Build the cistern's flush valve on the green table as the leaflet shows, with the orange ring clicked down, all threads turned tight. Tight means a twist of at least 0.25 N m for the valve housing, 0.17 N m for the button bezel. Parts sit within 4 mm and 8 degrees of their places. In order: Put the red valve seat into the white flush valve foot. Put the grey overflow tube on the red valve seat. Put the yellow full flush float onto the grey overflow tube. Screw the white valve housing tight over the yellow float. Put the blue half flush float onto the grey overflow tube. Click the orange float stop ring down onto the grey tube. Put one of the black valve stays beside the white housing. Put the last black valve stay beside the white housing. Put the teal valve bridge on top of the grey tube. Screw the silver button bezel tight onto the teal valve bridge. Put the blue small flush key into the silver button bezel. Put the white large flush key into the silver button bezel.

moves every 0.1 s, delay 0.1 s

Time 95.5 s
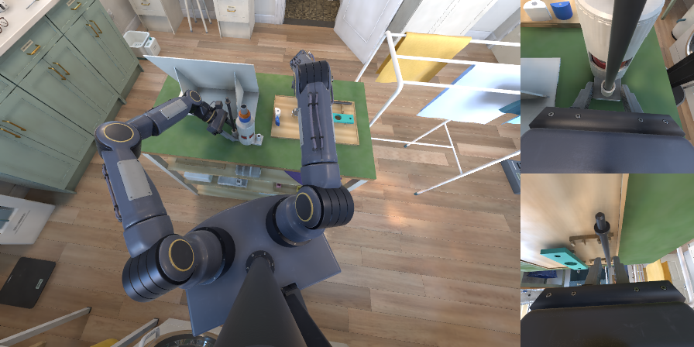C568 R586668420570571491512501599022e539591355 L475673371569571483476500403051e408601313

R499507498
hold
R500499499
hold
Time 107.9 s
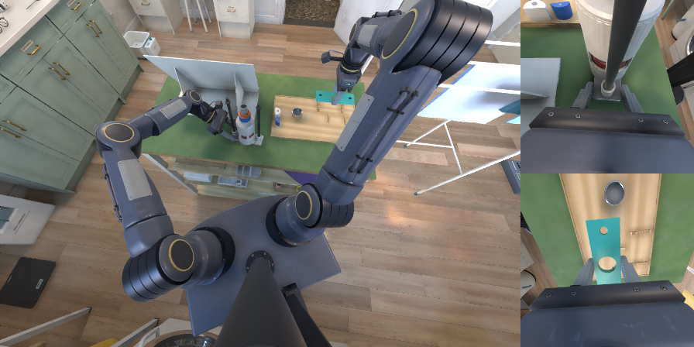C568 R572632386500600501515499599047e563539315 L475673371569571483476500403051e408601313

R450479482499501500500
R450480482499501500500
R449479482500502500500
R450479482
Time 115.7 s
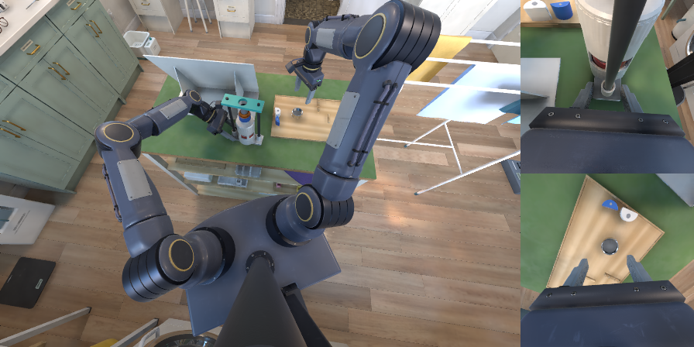C568 R549646397500600499449501586072e558550331 L475672371569571483476500403051e408601313

R500527499501496500500
R500516499
R499506499
hold
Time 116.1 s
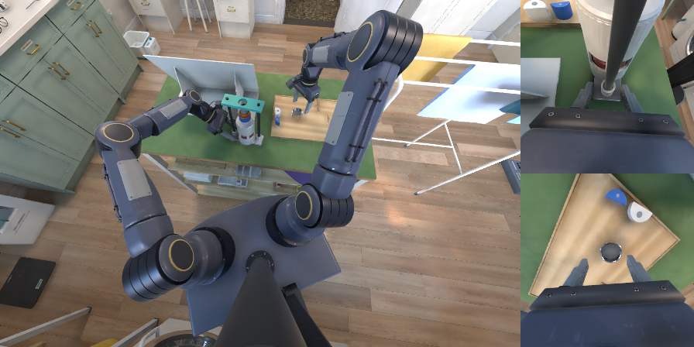C568 R549657398500600500445500583072e558553334 L475672371569571483476500403051e408601313

hold
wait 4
R499499500
hold
R499499499
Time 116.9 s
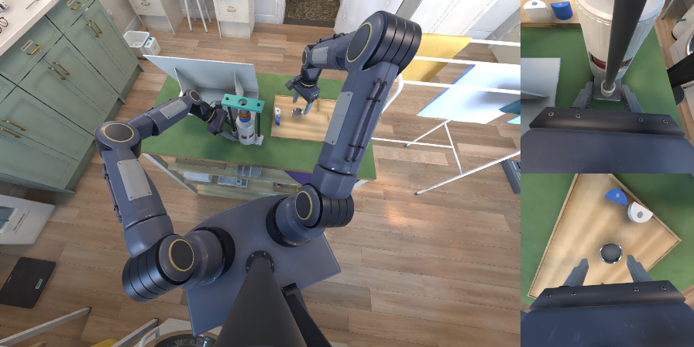C568 R549657398500600500445500583072e558553334 L475672371569571483476500403051e408601313

hold
hold
R498509502
R497519505
R497524504500499500500
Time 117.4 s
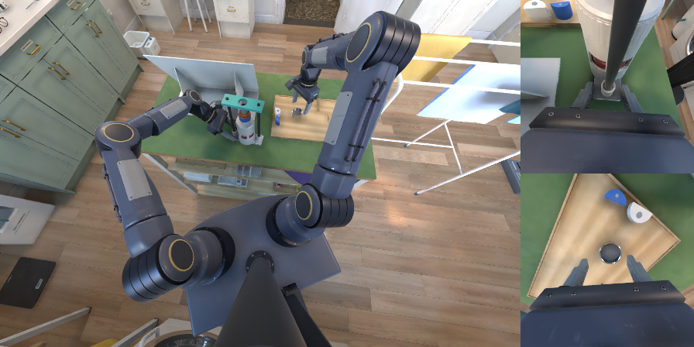C568 R548659399500600500445500583072e558555336 L475672371569571483477500403051e408601313

R499522501
R500517499
R500511499
R500505499
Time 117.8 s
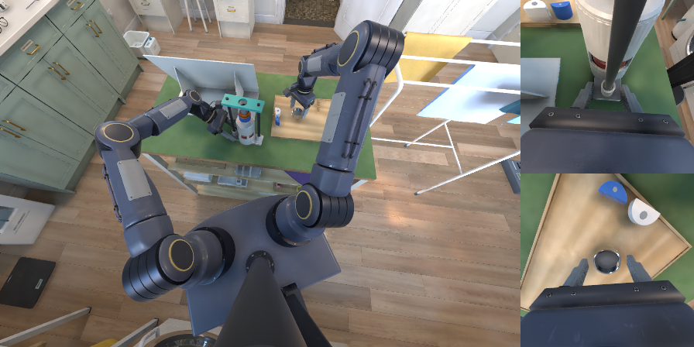C568 R548668399499600500444500583072e557559339 L475672371569571483476500403051e408601313

R500501499
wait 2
R500499499500500500460
R500499499500500500460
R500499499500500500460
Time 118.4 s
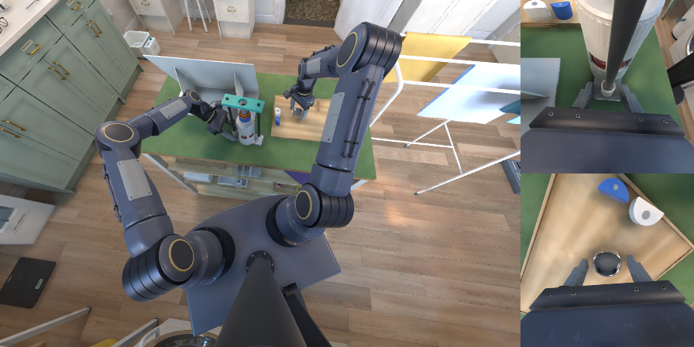C568 R548669399499600500444500583072e557560340 L475672371569571483476500403051e408601313

hold
R499499499500500500460
R499499499500500500490
R499492499500499500490
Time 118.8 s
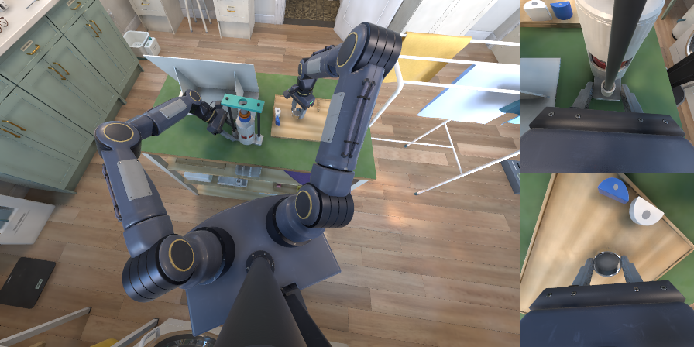C568 R548669399499600499444500583051e557560340 L475672371569571483476500403051e408601313

R499480499501497500490
R497466498501494500500
R494455495500490500500
R488450492500486500500
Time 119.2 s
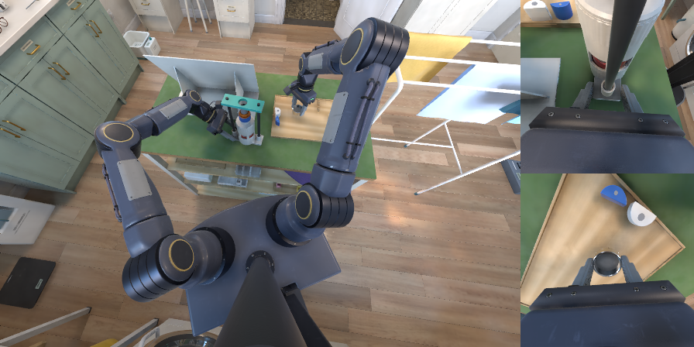C568 R547659399499600500439499579051e558554334 L475672371569571483476500403051e408601313

R481449490500483500500
R476454487499482499500
R473459485499482499500
R469463483500481500500
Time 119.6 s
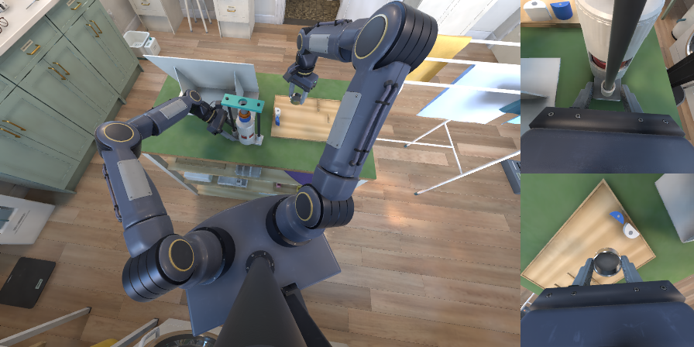C568 R539639395500600500422500562051e558545326 L475672371569571483476500403051e409601313

R467467482500481500500
R466471481500481500500
R464472480499481500500
R465473481500481500500e491492491
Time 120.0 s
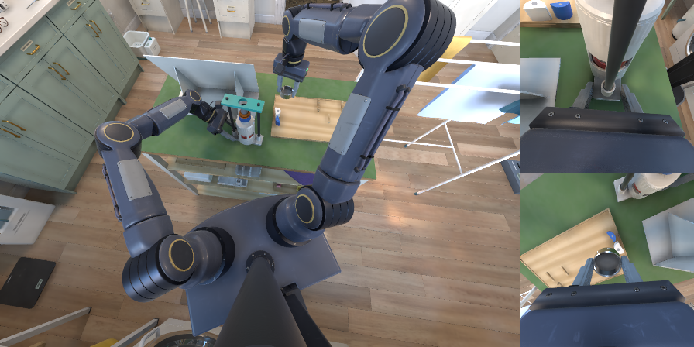C568 R525626388500600500407500538051e556540320 L475672371569571483476500403051e409601313

R464472481500481501500e490492492
R465473481500481501500
R465473481500481500500
R464472481500481500500
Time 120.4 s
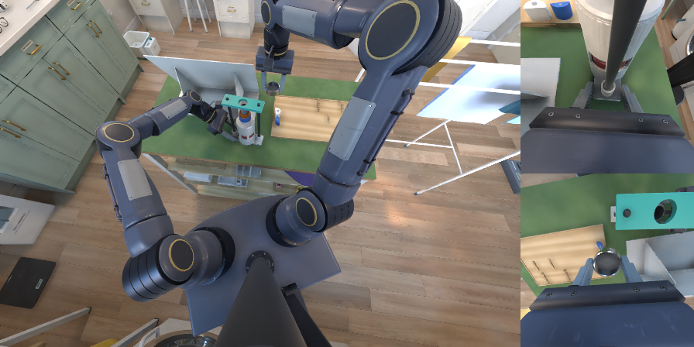C568 R510615380500600500401500511051e553538316 L475673371569571483476500403051e409601313

R464472481499482500500
R466474481499482500500
R467475481500482500500
R472481484500484500500
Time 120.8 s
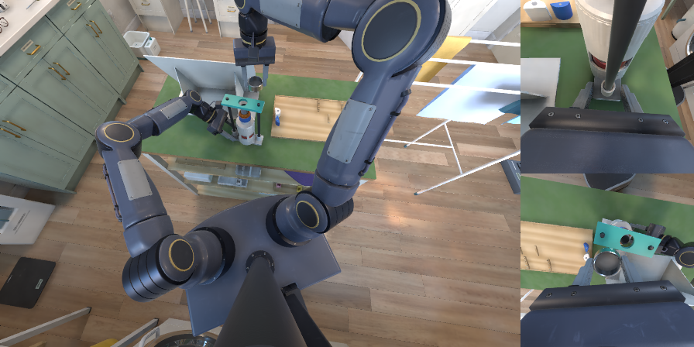C568 R495604372500600500401500483051e548537315 L475673371569571483476500403051e409601313

R479493489500487500500
R488504493500491500500
R494509496500495501500
R499508498500498501500
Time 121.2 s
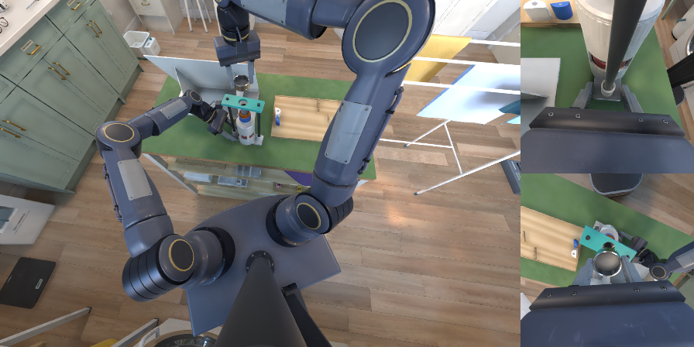C568 R487602368500600500406500467051e546537316 L475673371569571483476500403051e409601313

R501504499
hold
hold
hold
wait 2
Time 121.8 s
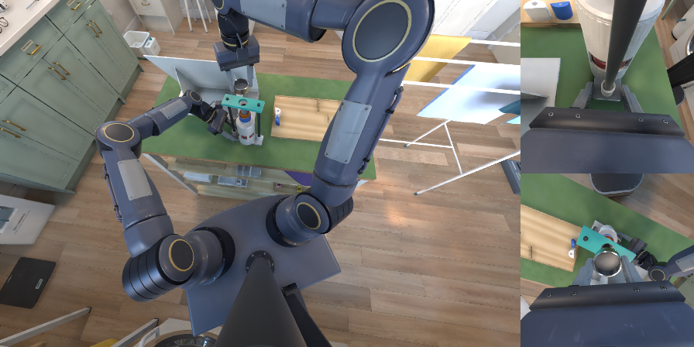C568 R487603368500600500406500466051e546537316 L475673371569571483476500403051e409601313

hold
R500510499
R500521498
R500526498
R500522499
